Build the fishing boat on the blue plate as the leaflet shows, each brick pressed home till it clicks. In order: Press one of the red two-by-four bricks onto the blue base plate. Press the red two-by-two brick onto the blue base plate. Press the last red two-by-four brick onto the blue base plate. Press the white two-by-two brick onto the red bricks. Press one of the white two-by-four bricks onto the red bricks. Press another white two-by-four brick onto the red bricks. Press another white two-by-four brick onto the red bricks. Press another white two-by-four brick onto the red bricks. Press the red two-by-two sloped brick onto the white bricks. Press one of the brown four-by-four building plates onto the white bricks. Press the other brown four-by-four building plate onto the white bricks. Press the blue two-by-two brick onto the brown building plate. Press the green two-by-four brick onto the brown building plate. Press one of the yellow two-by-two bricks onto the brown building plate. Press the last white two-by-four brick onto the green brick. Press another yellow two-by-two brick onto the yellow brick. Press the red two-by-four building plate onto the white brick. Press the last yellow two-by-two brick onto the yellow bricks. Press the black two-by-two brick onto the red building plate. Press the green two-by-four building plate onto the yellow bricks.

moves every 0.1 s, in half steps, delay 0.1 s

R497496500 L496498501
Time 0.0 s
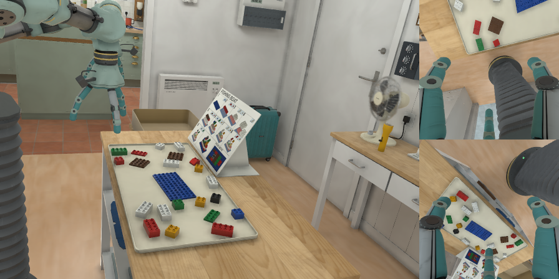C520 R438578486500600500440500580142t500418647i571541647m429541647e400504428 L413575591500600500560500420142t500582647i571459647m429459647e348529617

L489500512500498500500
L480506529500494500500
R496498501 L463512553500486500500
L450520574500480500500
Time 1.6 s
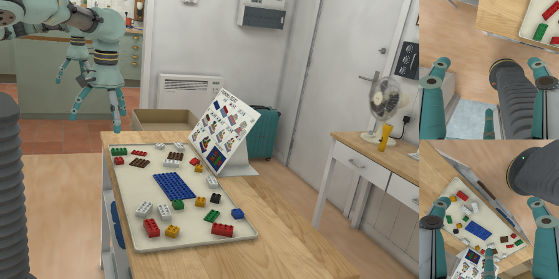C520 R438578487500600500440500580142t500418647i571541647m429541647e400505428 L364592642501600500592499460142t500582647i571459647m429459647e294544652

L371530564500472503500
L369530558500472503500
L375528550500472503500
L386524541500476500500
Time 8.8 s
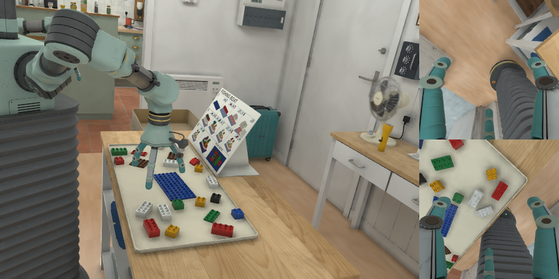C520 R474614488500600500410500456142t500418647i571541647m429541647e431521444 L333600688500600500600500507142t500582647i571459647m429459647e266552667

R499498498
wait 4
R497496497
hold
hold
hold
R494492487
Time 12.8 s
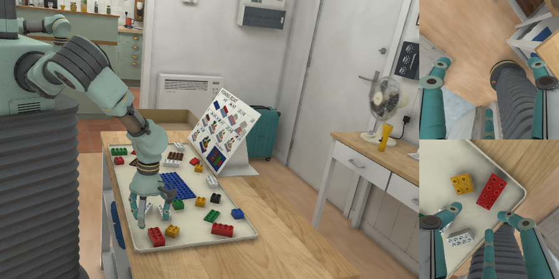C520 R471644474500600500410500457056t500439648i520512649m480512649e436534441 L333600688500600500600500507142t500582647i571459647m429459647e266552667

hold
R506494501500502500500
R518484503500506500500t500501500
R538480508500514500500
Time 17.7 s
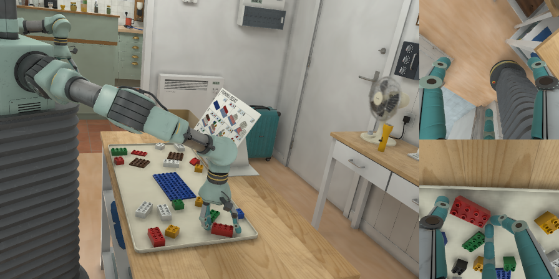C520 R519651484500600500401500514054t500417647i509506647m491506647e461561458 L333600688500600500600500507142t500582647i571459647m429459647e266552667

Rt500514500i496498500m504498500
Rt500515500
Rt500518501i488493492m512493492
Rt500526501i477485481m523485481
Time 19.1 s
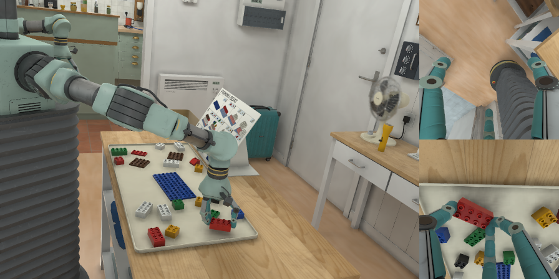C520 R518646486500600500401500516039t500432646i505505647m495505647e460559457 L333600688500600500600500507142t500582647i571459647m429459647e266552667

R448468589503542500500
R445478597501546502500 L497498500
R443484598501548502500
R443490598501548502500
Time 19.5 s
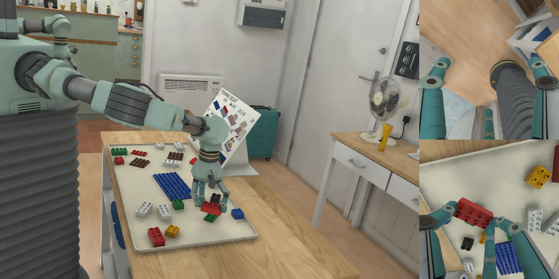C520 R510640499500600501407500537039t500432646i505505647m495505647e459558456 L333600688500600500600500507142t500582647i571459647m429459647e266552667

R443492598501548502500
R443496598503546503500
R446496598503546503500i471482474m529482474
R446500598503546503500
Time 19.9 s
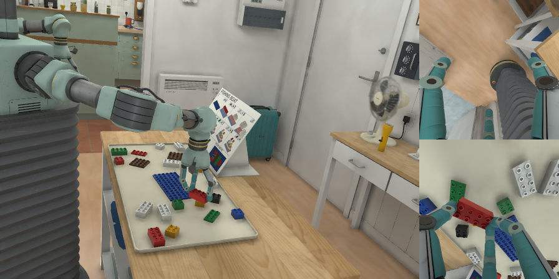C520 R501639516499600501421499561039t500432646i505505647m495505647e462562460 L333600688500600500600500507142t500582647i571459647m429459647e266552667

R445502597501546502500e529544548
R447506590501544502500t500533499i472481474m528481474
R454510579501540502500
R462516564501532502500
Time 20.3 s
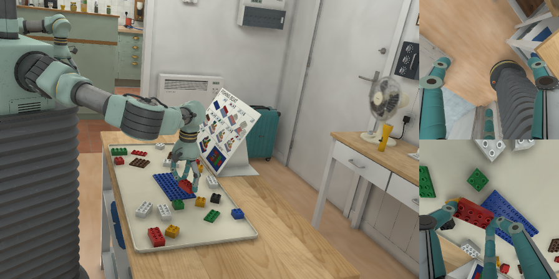C520 R493640532499600503440497580039t500432646i505506647m495506647e466569467 L333600688500600500600500507142t500582647i571459647m429459647e266552667

R471520550501524502500
R480522532501516502500
R490522516
R495520504
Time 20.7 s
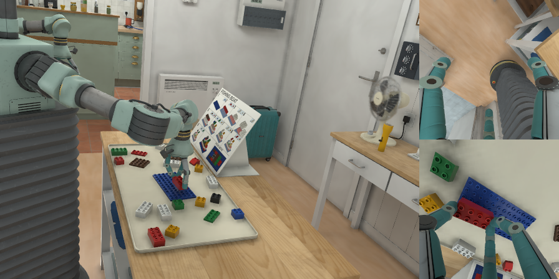C520 R487643542498600503453496588039t500432646i505506647m495506647e469575473 L332600688500600500600500507142t500582647i571459647m429459647e266552667

R500514500
R499508498
hold
hold
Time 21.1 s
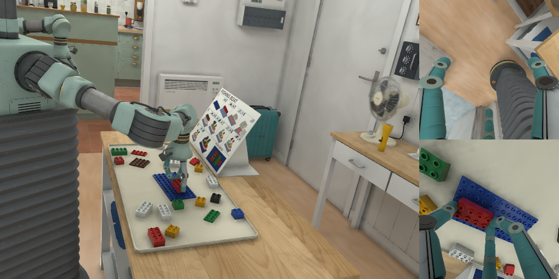C520 R487646543498600504455496589039t500432646i505506647m495506647e469576474 L332600688500600500600500507142t500582647i571459647m429459647e266552667

hold
R502504499
R502510499
R502514499
R500512497
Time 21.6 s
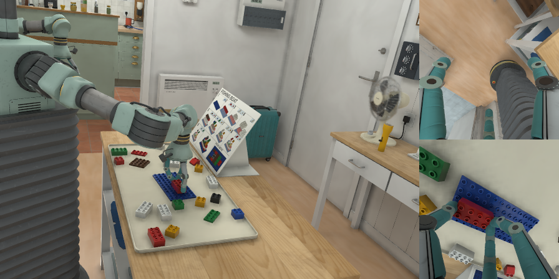C520 R487648543498600503455496589039t500432646i505506647m495506647e469577474 L332600688500600500600500507142t500582647i571459647m429459647e266552667

hold
hold
R499502498
hold
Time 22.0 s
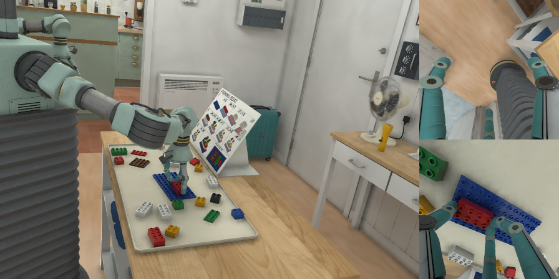C520 R487649543498600504455496589039t500432646i505506647m495506647e469577474 L332600688500600500600500507142t500582647i571459647m429459647e266552667

hold
R499508498503500500500
R499514498
R497520497506500501500
R497526497505500503500
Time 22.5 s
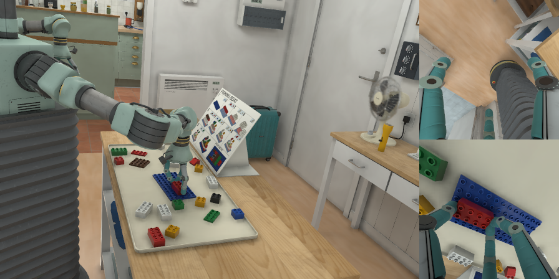C520 R487649543499600504455496589039t500432646i505505647m495505647e469577474 L332600688500600500600500507142t500582647i571459647m429459647e266552667

R497530497507500505500
R497534497507500505500
R497530497
hold
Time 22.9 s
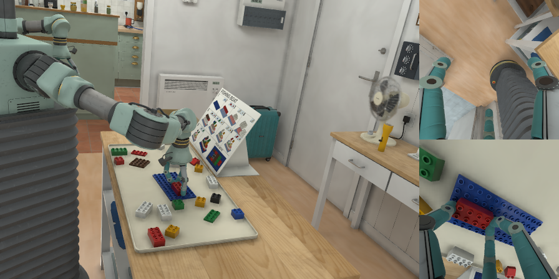C520 R487650543499600506455494589039t500431645i505505646m495505646e469577474 L332600688500600500600500507142t500582647i571459647m429459647e266552667

R497530497505498506500
hold
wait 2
R497514497501498504500t500530501i478486482m521486482
R497500497496498501500t500515504i509504502m491504502
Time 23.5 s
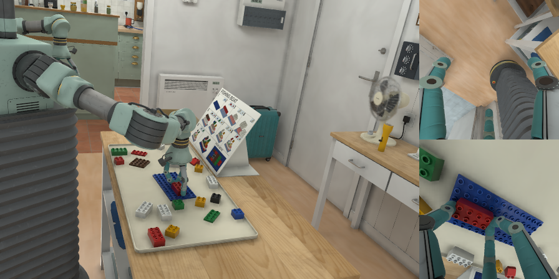C520 R487650543499600506455494589039t500431645i505504646m495504646e469578474 L332600688500600500600500507142t500582647i571459647m429459647e266552667

R497498497t500499504i542523507m457523507
R499496498t500492502i558531503m442531503
Rt500490500i561532497m442530497
R492500499t500489498i557531488m450527488
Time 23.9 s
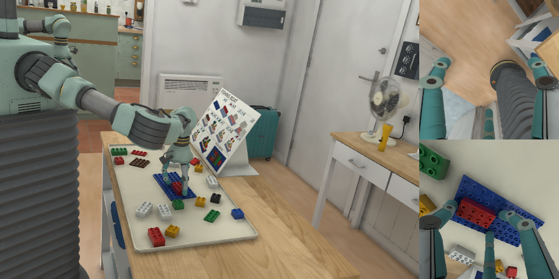C520 R488649543500600503455497589095t500427648i538523653m457526653e469577474 L333600688500600500600500507142t500582647i571459647m429459647e266552667

R492482499501496502500t500494499i531517488m481511493
R491462502500490500500i506503497m497502498
R485456504500480500500i494497503m504498502
R479462509500470497500t500501500i491495504m504498502
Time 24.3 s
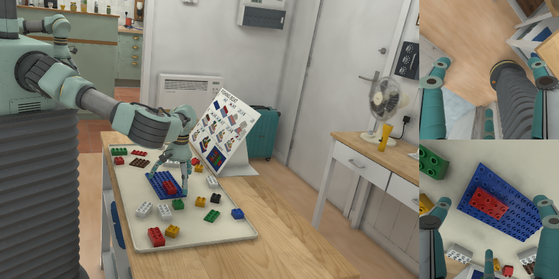C520 R486645544499600504450496587142t500419647i574542644m429541646e469576474 L332600688500600500600500507142t500582647i571459647m429459647e266552667

R474472513500462497500t500502500
R471478516500456497500
R470482517500452500500
R470486517500450500500
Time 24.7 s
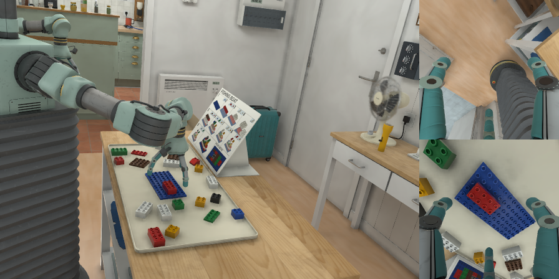C520 R483642546499600503434497575142t500421647i569539646m431540647e470575475 L332600688500600500600500507142t500582647i571459647m429459647e266552667

R468488518502450499500
R469490515500452497500
R467492517500452497500
R469492515499452498500
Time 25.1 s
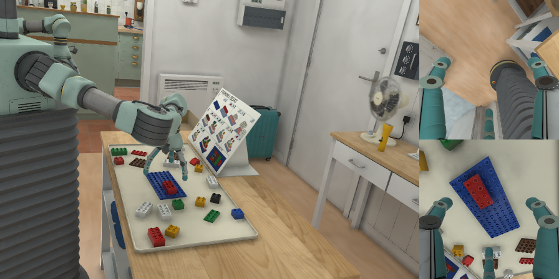C520 R477640549499600503414498550142t500421647i569539646m431540647e471576477 L332600688500600500600500507142t500582647i571459647m429459647e266552667

R468494518499452498500
R470494517499452498500
R468494518502452499500
R467494517502452499500
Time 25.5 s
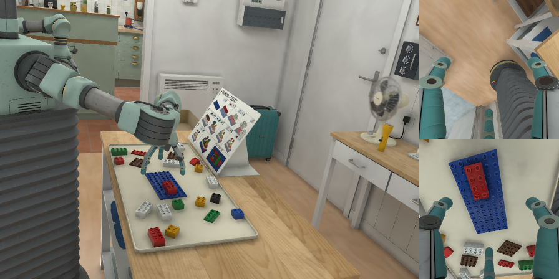C520 R473639552499600502404499528142t500421647i569539646m431540647e472577480 L332600688500600500600500507142t500582647i571459647m429459647e266552667

R469494515502452499500
R469494515499452498500
R470496517499452498500
R468496518499452498500
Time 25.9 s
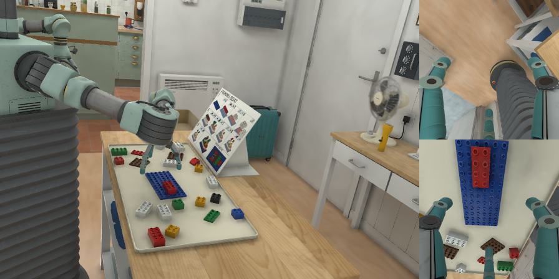C520 R467639555499600502400499496142t500421647i569539646m431540647e473578484 L332600688500600500600500507142t500582647i571459647m429459647e266552667

R470496517502452499500
R469496515500452500500
R469496515502452499500
R470496517500452500500
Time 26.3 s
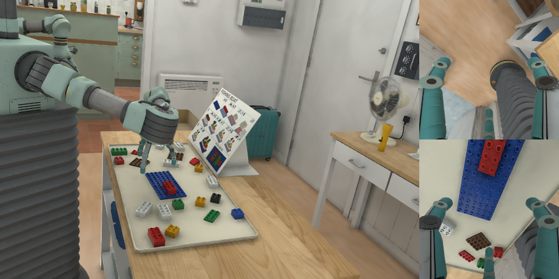C520 R462638558499600502405500469142t500421647i569539646m431540647e475578488 L332600688500600500600500507142t500582647i571459647m429459647e266552667

R470498517499452498500
R470496517499452498500
R469498515499452498500
R467498517502452499500
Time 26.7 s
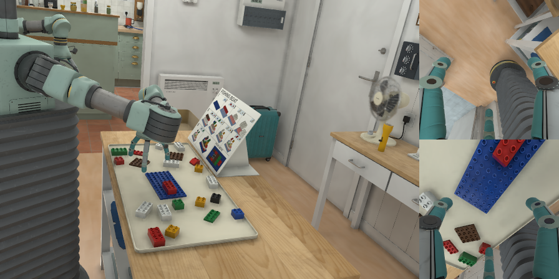C520 R458638561500600501415500447142t500421647i569539646m431540647e476579491 L332600688500600500600500507142t500582647i571459647m429459647e266552667

R469498515502452499500
R470498517500452500500
R470498517500452500500
R470498517500452500500
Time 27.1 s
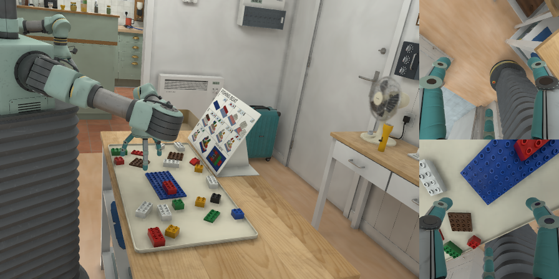C520 R453638564500600501434501425142t500421647i569539646m431540647e477579496 L332600688500600500600500507142t500582647i571459647m429459647e266552667

R469498515500452500500e506494539
R469498515499452498500
R469498515499450498500
R470500517500450500500
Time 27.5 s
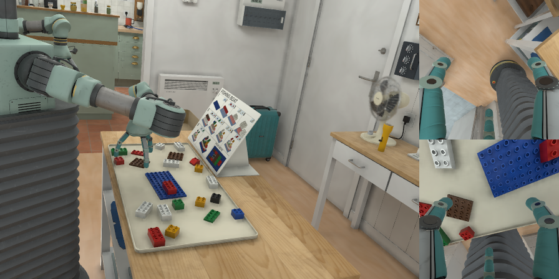C520 R447638567500600501460500408142t500421647i569539646m431540647e478578504 L332600688500600500600500507142t500582647i571459647m429459647e266552667

R470500517500452500500
R470500517500452500500
R469500515502452499500
R469500515500452500500
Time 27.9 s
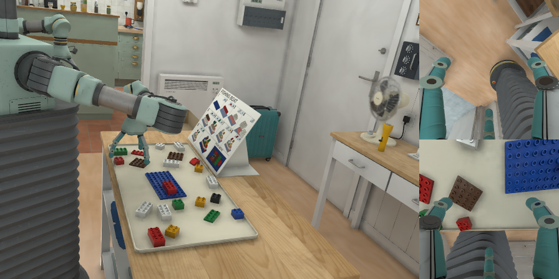C520 R443639570500600500484500401142t500421647i569539646m431540647e479578509 L332600688500600500600500507142t500582647i571459647m429459647e266552667

R469500515500452500500
R469502515500452500500
R470502517500452500500
R470504517500452500500
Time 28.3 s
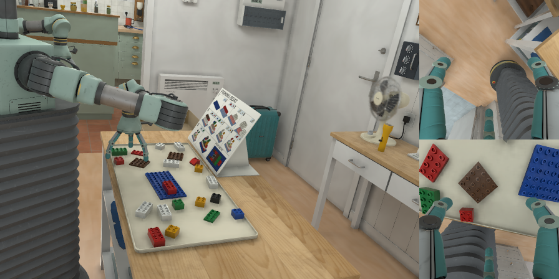C520 R438639573500600500512500401142t500421647i569539646m431540647e479578515 L332600688500600500600500507142t500582647i571459647m429459647e266552667

R470504517500452500500
R471506516500452500500
R473508514500456500500
R476512512500462500500
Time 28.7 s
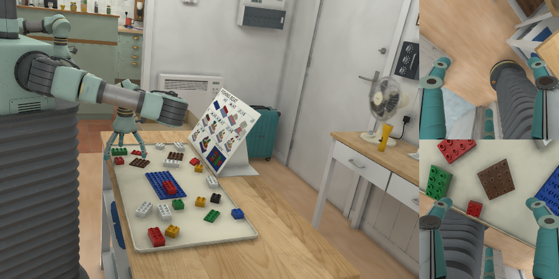C520 R433640576500600500539500408142t500421647i569539646m431540647e478578522 L332600688500600500600500507142t500582647i571459647m429459647e266552667

R482518507500472500500
R488522504500482500500
R494518499
hold
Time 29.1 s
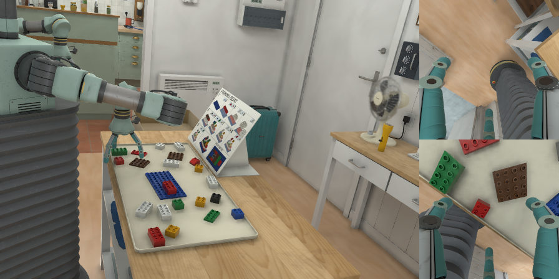C520 R430644578500600500554500416142t500421647i569539646m431540647e478579527 L332600688500600500600500507142t500582647i571459647m429459647e266552667

hold
hold
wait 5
R500498497t500504500i493496501m506497501
Rt500507501i484491504m516491504
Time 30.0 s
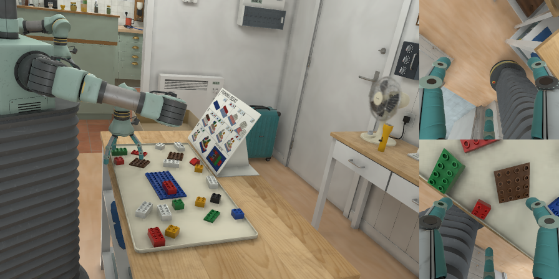C520 R430644578500600500554500416140t500422647i567539647m432539647e478579527 L332600688500600500600500507142t500582647i571459647m429459647e266552667

Rt500507502i484491504m516491504
Rt500508502i484491503m516491503
Rt500507501i484491502m516491502
Ri484491500m516491500
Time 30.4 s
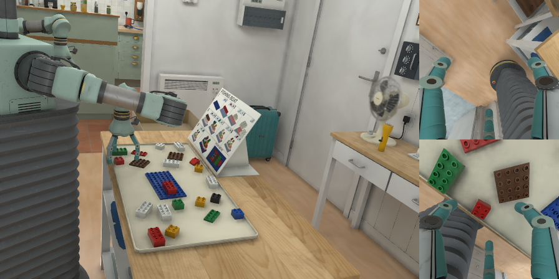C520 R430644578500600500554500416103t500432649i547527651m452528651e478579527 L332600688500600500600500507142t500582647i571459647m429459647e266552667

Rt500505499i484491499m516491499
Rt500506499i485491498m515491498
Rt500507499i487493499m513492498
Rt500509499i489494499m512493499
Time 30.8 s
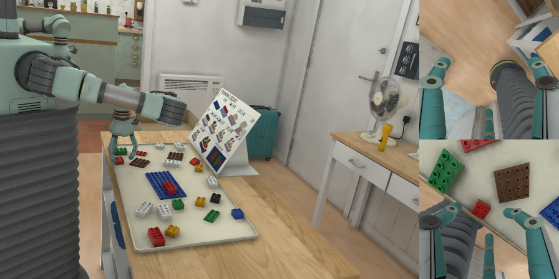C520 R430644578500600500554500416073t500438648i531518650m469518650e478579527 L332600688500600500600500507142t500582647i571459647m429459647e266552667

Rt500508499i490494499m511494499
Ri490494498m510494498
Ri490494498m511494498
Ri491495498m508495498
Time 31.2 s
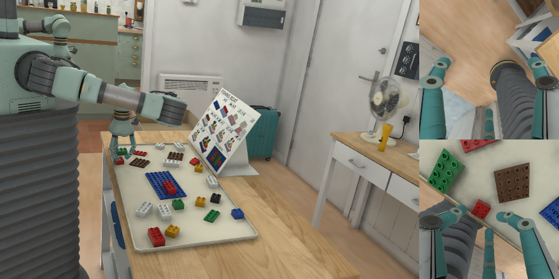C520 R430644578500600500554500416048t500447647i519511648m481511648e478579527 L332600688500600500600500507142t500582647i571459647m429459647e266552667

R502506499
R504522499
R506534501
R504536499
